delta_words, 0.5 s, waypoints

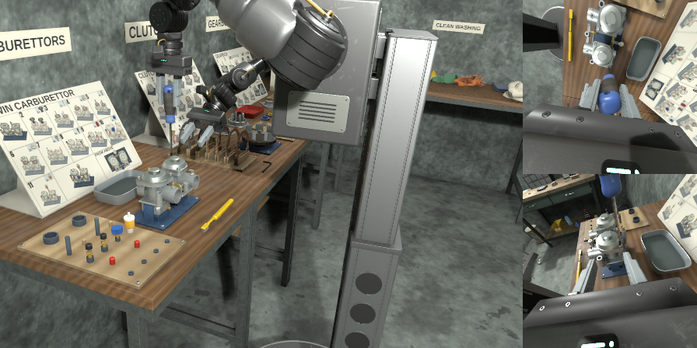R -173 420 1187, -33 42 -84, -93 0 37, 48. L -226 291 1124, -1 100 -4, -94 0 33, 33. Base. Camera 1428, 3 40 92, 100 -6 0

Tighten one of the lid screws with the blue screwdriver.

R right 0 L right 3 ccw 61 close 33 B500500500
